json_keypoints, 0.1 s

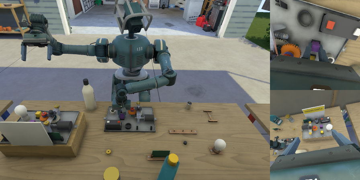R 426 -467 408, 72 7 -69, 10 -100 0, 110. L 459 -47 29, 0 0 -100, 0 -100 0, 23. Base. Camera 1108 22 743, -79 1 -61, 0 100 2
{"right": {"points": [338.9, -476.0, 490.2, 419.6, -402.7, 408.2, 432.1, -532.1, 407.7]}, "left": {"points": [458.3, -47.0, 148.6, 458.7, -68.6, 28.6, 458.7, -25.6, 28.5]}, "base": [0.0, 0.0, 0.000]}

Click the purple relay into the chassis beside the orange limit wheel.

{"right": {"points": [338.8, -476.0, 489.9, 419.6, -402.7, 407.8, 432.0, -532.1, 407.4]}, "left": {"points": [459.7, -47.0, 150.6, 460.2, -75.4, 30.6, 460.0, -19.1, 30.5]}, "base": [0.0, 0.1, 0.000]}
